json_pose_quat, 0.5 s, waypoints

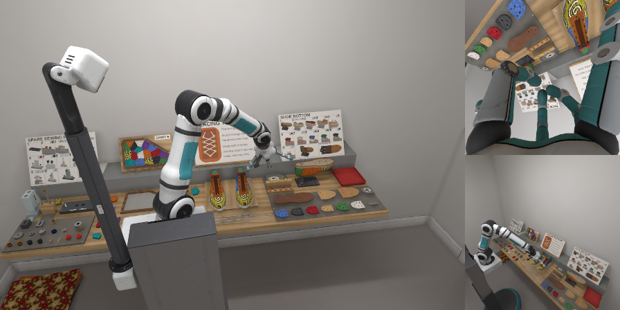R 447 -453 378, 43 -25 -86, 89 0 45, 14, tips 0 -17 132, 113 -37 129, 8 12 132, -8 12 132, -113 -37 129. Base. Camera -785 -98 1203, 84 -12 -53, -17 -98 -5
{"arm": {"position": [0.447, -0.453, 0.378], "rotation": [0.250, 0.702, 0.663, 0.073], "gripper": 0.014, "thumb": [0.000, -0.017, 0.132], "index": [0.113, -0.037, 0.129], "middle": [0.008, 0.012, 0.132], "ring": [-0.008, 0.012, 0.132], "little": [-0.113, -0.037, 0.129]}, "base": [0.000, 0.000, 0.000]}

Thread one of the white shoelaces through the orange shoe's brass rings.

{"arm": {"position": [0.448, -0.452, 0.378], "rotation": [0.250, 0.702, 0.663, 0.072], "gripper": 0.013, "thumb": [0.000, -0.015, 0.133], "index": [0.113, -0.036, 0.130], "middle": [0.009, 0.011, 0.133], "ring": [-0.009, 0.011, 0.133], "little": [-0.113, -0.036, 0.130]}, "base": [0.057, 0.105, -0.060]}
